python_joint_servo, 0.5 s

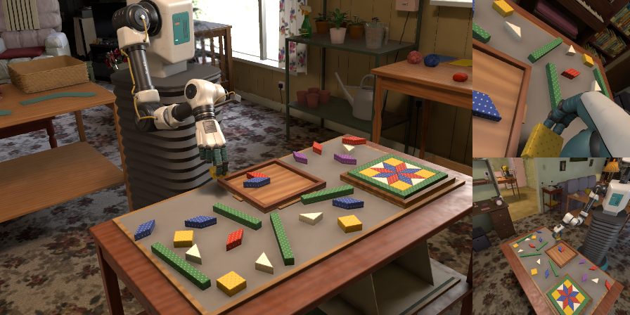R joints 19 13 102 -9 -88 34, 508 -359 89, 0 -1 -100, 80 -60 0, 40, tips 15 19 124, 24 74 126, 6 74 125, -10 43 56, -22 42 51. Torso joints 321. Base. Camera 1291 -1285 656, -56 72 -41, 80 59 -5
arm.servo_j([0.331, 0.223, 1.784, -0.164, -1.534, 0.600])
arm.gripper.move(0.040)
arm.move_thumb(0.015, 0.019, 0.124)
arm.move_index(0.024, 0.074, 0.126)
arm.move_middle(0.006, 0.074, 0.125)
arm.move_ring(-0.010, 0.043, 0.056)
arm.move_little(-0.022, 0.042, 0.051)
torso.move(0.321)
base.move(0.000, 0.000, 0.000)

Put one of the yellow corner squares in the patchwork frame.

arm.servo_j([0.341, 0.080, 1.766, -0.123, -1.436, 0.304])
arm.gripper.move(0.025)
arm.move_thumb(0.015, 0.031, 0.122)
arm.move_index(0.024, 0.068, 0.125)
arm.move_middle(0.006, 0.068, 0.123)
